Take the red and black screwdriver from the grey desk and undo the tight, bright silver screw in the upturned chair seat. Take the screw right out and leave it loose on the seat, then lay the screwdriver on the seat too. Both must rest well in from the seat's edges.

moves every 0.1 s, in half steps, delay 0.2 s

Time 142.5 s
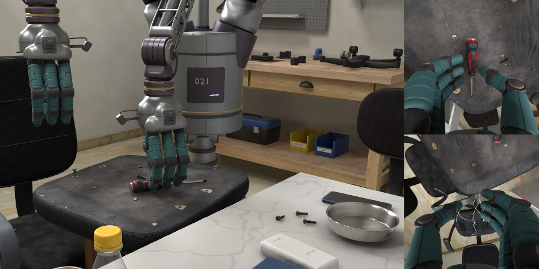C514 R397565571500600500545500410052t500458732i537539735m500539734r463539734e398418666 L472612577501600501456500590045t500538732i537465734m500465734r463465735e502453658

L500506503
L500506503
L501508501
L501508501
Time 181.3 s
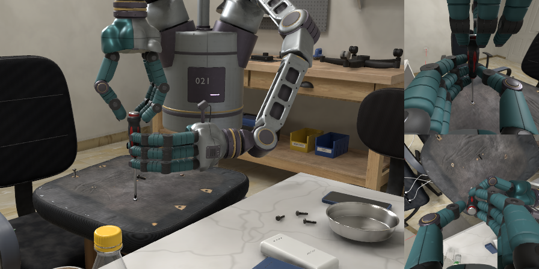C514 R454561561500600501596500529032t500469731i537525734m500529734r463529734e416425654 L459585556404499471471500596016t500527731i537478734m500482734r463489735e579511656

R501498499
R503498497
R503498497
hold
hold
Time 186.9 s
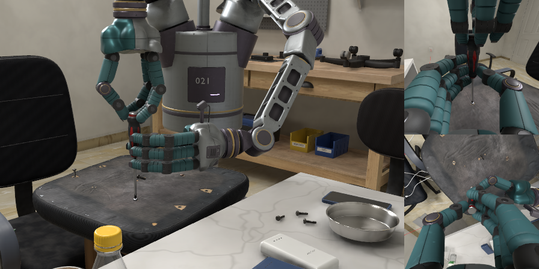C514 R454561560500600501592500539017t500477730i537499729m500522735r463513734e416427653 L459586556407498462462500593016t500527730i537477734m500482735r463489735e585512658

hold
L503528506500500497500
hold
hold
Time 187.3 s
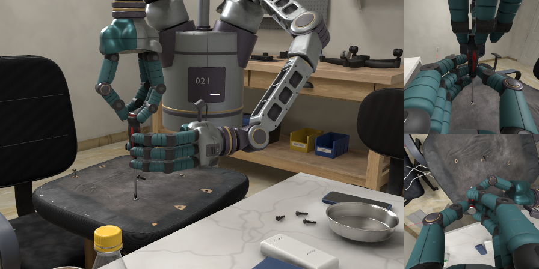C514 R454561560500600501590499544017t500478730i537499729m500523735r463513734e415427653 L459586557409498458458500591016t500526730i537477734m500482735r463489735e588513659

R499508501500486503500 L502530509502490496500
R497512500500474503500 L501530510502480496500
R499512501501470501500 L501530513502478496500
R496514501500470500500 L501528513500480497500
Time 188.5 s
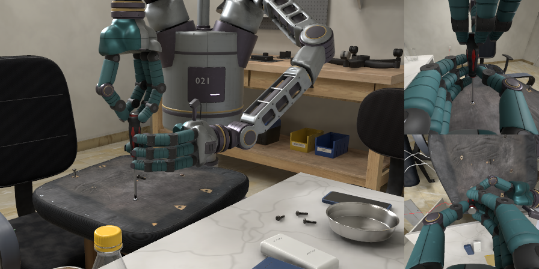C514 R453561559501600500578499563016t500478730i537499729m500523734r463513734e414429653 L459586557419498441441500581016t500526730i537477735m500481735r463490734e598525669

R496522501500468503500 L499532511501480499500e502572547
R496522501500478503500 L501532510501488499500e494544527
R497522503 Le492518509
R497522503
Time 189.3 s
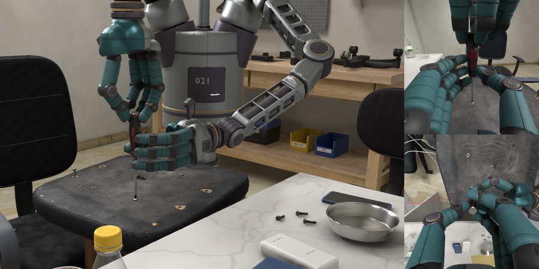C514 R453561558501600500566500575018t500480729i537498729m500526735r463511733e413430653 L459586558427497432432500573016t500525729i537477735m500481735r463489735e599536677

R496538504 Le493500495
R496538504
hold
hold
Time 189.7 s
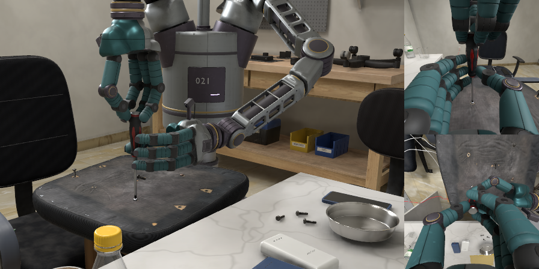C514 R453561558501600499565500576018t500481729i537498729m500527735r463511733e413431653 L459586558427497432432500573016t500525729i537476735m500481736r463489735e599535675

R495530507503506503500 L503524503503508495500
R495522507503516503500 L504518502503518495500
R497518505504522504500 L504516499503522497500
R498514507504520504500 L504514499502522496500
R498514507503512503500 L504512502503514495500
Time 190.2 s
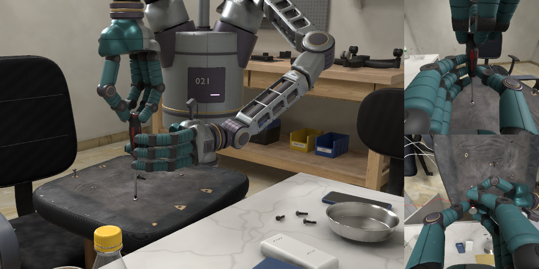C514 R453561558501600500574500568018t500481729i537498729m500527735r463512733e413429653 L459586557420497440440500580016t500525729i537477735m500480736r463489735e598525669

hold
hold
hold
L504506504t500480492i500513495m500516494r500515494
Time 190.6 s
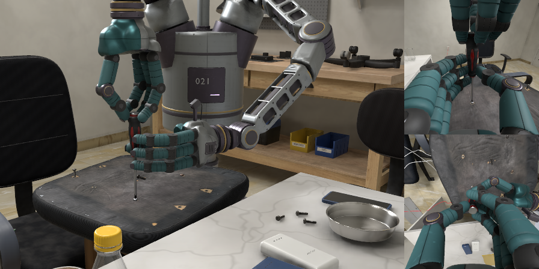C514 R453561559501600500577499563018t500480729i537498729m500527735r463512734e413428654 L459586557417499445445500584016t500525729i537477735m500481736r463489735e596520665

L504500504t500484495i500510496m500513495r500513495
L503498503t500490497i500508497m500510496r500510496
L503498503499502499500t500494499i500505498m500508497r500508497
L504500502500512500500t500496499i500504498m500507497r500507497
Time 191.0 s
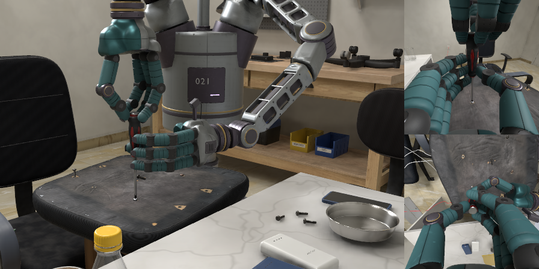C514 R453561559501600500577499563018t500480729i537498729m500527735r463512734e413428654 L459586557417500445445500583017t500525730i537477735m500480736r463489736e597519665

L504500499500524500500t500497500i500503499m500506498r500506498
R498516504 L503498497500530497500t500498499i500502499m500505498
L502498496500530497500t500498499m500504498r500505498
L502498496501530499500t500498499i500501500r500504498
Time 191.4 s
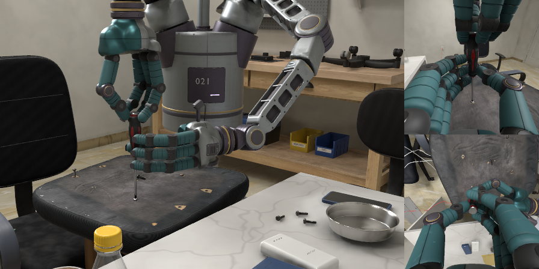C514 R453561559501600500577500563018t500481729i537498729m500527735r463512733e413428654 L460586557408499460460500592019t500528731i537476734m500480736r463489736e589513659

L500498497501528499500t500498499m500503499
L499498501500516497500
hold
hold
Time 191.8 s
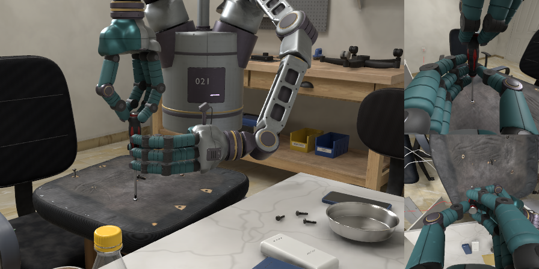C514 R453561559501600500577500563018t500481729i537498729m500527735r463512733e413428654 L460586556403499476476500597020t500528731i537476735m500480735r463489736e575512655

R501516504 Li500501500
Lt500496499i500502500r500505498
L499498501t500488495i500506498m500508497r500509496
Lt500478491i500511496m500513495r500514494
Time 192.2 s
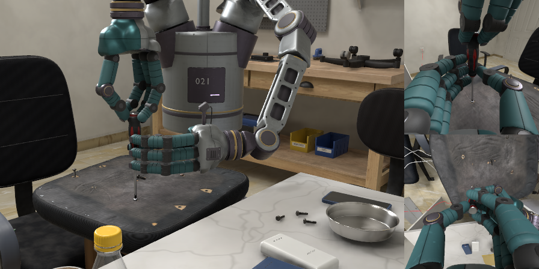C514 R453561559501600500577499563018t500481729i537498729m500527735r463512733e413428654 L460586557403500475475500597020t500528731i537476735m500480735r463489736e576512655

R500516506 Lt500473488i500514495m500515494r500517492
Lt500474489
L500500503m500515495
L500502503i500512496r500516493
L500504503
hold
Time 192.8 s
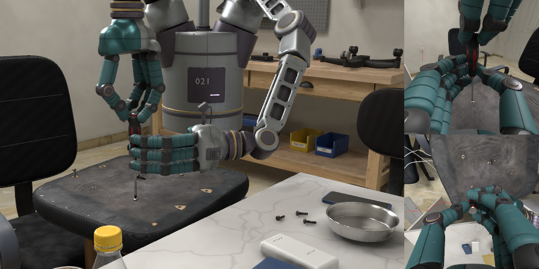C514 R453561559501600500577500563018t500480729i537498729m500527735r463512733e413428654 L459586556403500475475500597017t500526730i537477734m500481735r463490735e575512655

hold
R500510506t500511496m500490497r500493498
R500506506t500499500m500499500r500499500
Ri500501500m500501500r500501500
R501506504503502503500t500499500i500502500m500502500r500502500
R505506509503520503500t500499500i500503500m500502500r500503500
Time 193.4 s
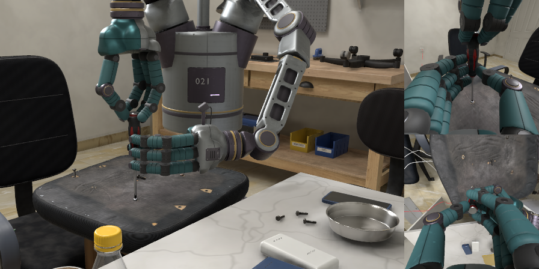C514 R453561559501600500577500563020t500479729i537498729m500527736r463512734e413428654 L459586557403499475475500597017t500526730i537477734m500481735r463490735e575512655

R508508515503540503500t500498499i500504500m500502499r500504500
R508508515501548501500t500489501i500517503m500507499r500515501e515504492
R506506510501546501500t500484501i500527504m500507499r500518500e513506494
R505502506501530501500t500483502i500524504m500504500r500521501e512510492 L501504499
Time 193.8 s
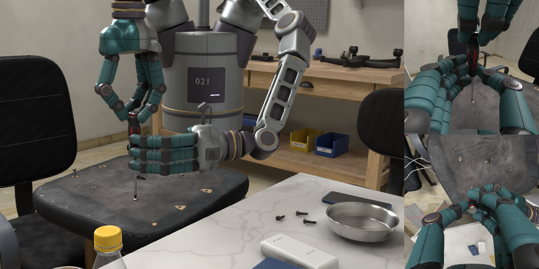C514 R454561560499600501588500547026t500475729i537501729m500530735r463515733e416426654 L459586557403500475475500597017t500526730i537478734m500481735r463489735e575512655

Rt500492502i500517503m500499500r500510501e509512492
Rt500500501i500509502m500496500r500502501
Rt500505500r500497500
Rt500505500r500497500
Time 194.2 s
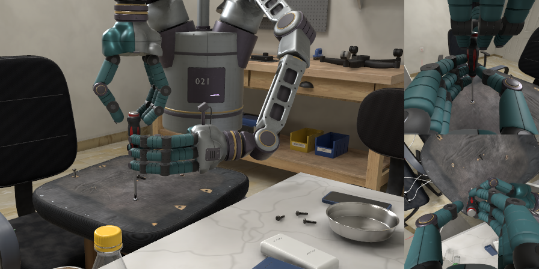C514 R454562561499600501595501530046t500460732i537528734m500535735r463535734e416426653 L459586556403499475475500597017t500526730i537477735m500481735r463490735e575512655

hold
R503496503
hold
R503496503
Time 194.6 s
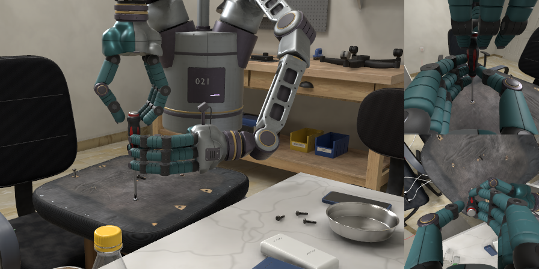C514 R454562561499600501595501530038t500465732i537531734m500532735r463532734e417426653 L459586556403500475475500597017t500526730i537477735m500481735r463490735e575512655

hold
Lt500474488m500513495
hold
R500496500499500499500m500499500
R499494496497500497500t500504499i500498499m500497499r500498499
R497492497t500502500i500498500m500498500r500498500
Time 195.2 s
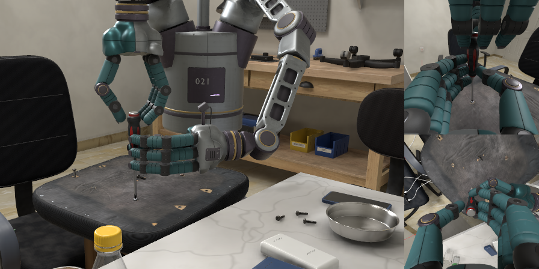C514 R455562561499600501595501530038t500466732i537531734m500532735r463532734e416426654 L459586556403499475475500597017t500526730i537477735m500481735r463490735e575512655

Rt500504499m500498499
R501496501t500509497i500496499m500495499r500496499
Rt500500501i500501500m500500501r500501500
Rt500504500i500498500m500498500r500498500
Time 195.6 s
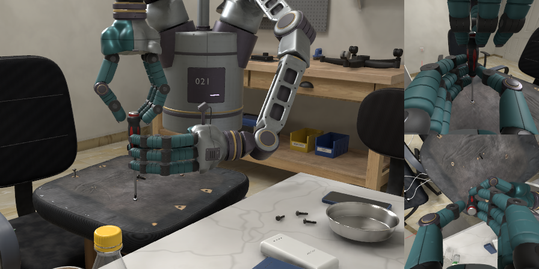C514 R454562560500600500595500530033t500468731i537530734m500529734r463530734e416426654 L459586556403499475475500597017t500526730i537477735m500481735r463490735e575512655

Rt500496502i500501501m500502501r500500501
hold
Rt500503501i500496500m500495500r500496500
Rm500495500r500495500
Ri500495500m500495500r500495500
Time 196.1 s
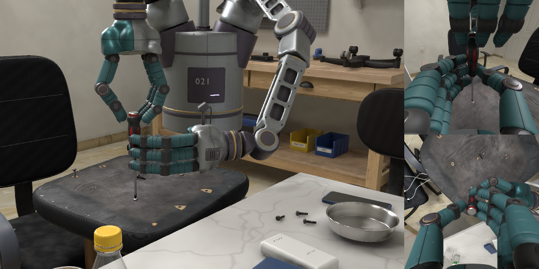C514 R454562560500600500595500530030t500470732i537528734m500528735r463528735e416426654 L459586556403499475475500597017t500526730i537477735m500481735r463490735e575512655

Rt500505500i500496500m500495500r500495500
Rt500500499i500496500m500500499r500495500
Ri500495500m500500499r500495500
Ri500496500r500495500
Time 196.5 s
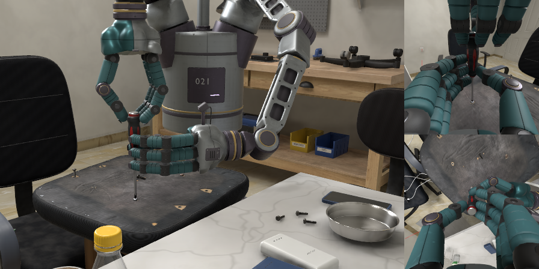C514 R454561560500600500595500530023t500474732i537523734m500525735r463522734e416426654 L459586556403499475475500597017t500526730i537477735m500481735r463490735e575512655

Ri500496500r500495500
Ri500495500r500500499
Rt500499500r500501499
Ri500495500m500501500r500501500
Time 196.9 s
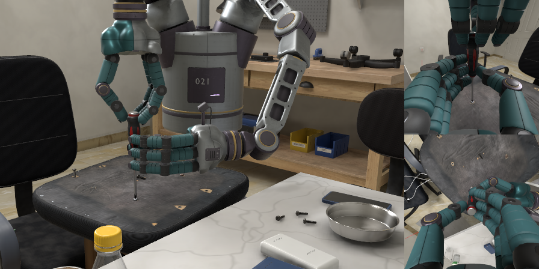C514 R454562560500600500595500530024t500472732i537518734m500525734r463519735e416426654 L459586556403499475475500597017t500526730i537477735m500481735r463490735e575512655

Ri500495500
Ri500495500r500501500
Ri500501500r500499500
Rt500505499i500499499m500498500r500497499
